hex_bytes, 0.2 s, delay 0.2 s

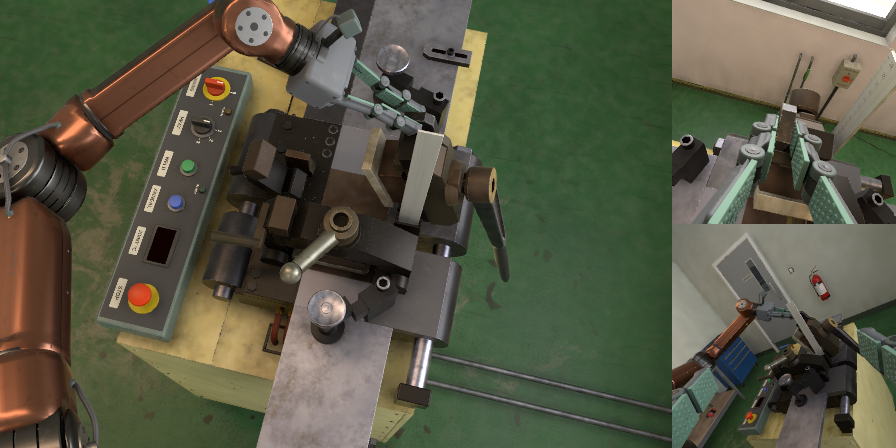R 225 727 -158, -18 7 98, 94 31 15, 138. L 100 879 502, 80 57 -18, -23 0 -97, 16. Camera 2067, 0 93 36, 100 0 0

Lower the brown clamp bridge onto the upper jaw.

8007FF8078037FF80000060C7FF73481474C804FF3
